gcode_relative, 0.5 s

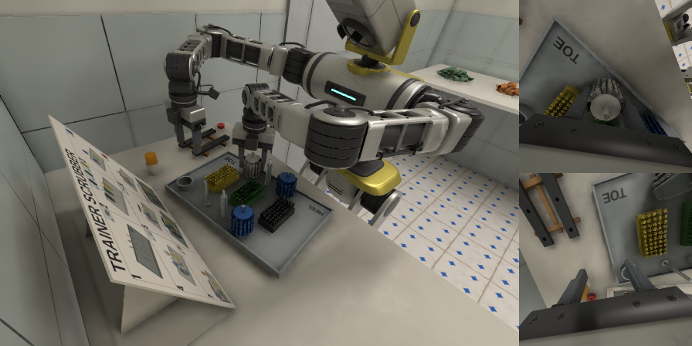R 419 -250 112, 0 0 -100, -19 98 0, 68. L 280 -130 59, 0 0 -100, -68 73 0, 52. Base. Camera 664 355 511, -51 -60 -61, -79 61 7

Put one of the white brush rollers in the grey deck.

T2 G91 G1 X-0.1 Y0.0 Z-1.5 A0.0 B0.0 C0.0 S63.2
